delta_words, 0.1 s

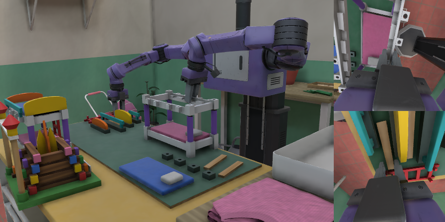R -256 400 1560, 0 100 0, -79 0 -62, 28. L 83 260 1210, -16 97 19, 78 1 62, 17. Base. Camera 440, -1 25 97, 100 3 0

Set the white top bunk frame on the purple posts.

R down 7 near 2 L down 1 close 17 B500500500
